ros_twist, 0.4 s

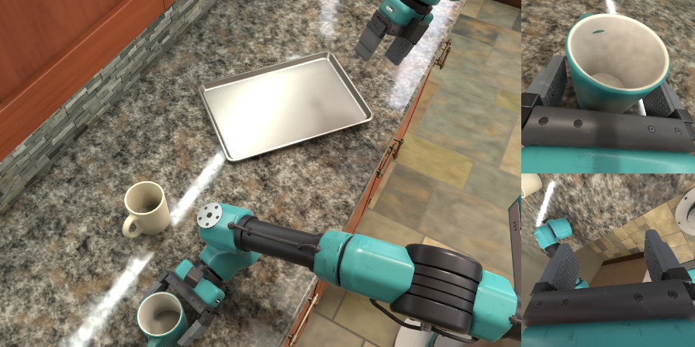R 581 -228 288, 35 33 -88, -69 -55 -48, 82. L 876 291 47, 49 83 -25, 86 -51 1, 94. Camera 654 508 914, 12 -55 -83, -98 -22 0

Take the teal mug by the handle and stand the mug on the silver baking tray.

right_twist: {linear: {x: 0.000, y: 0.000, z: 0.000}, angular: {x: 0.00, y: 0.00, z: 0.00}}
right_gripper: {position: 0.082}
left_twist: {linear: {x: 0.006, y: 0.008, z: -0.001}, angular: {x: 0.00, y: 0.00, z: 0.00}}
left_gripper: {position: 0.094}
